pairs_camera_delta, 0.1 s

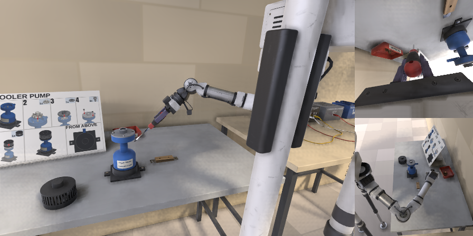R -96 3 926, -73 68 9, 16 30 -94, 32. Base. Camera 441, 4 -95 -31

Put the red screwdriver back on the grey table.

position x=+14 y=+31 z=+30 rotation rx=+0.1 ry=-3.4 rz=+1.6 grip=-6 | base forward=+0 left=+0 turn_left=+0.0
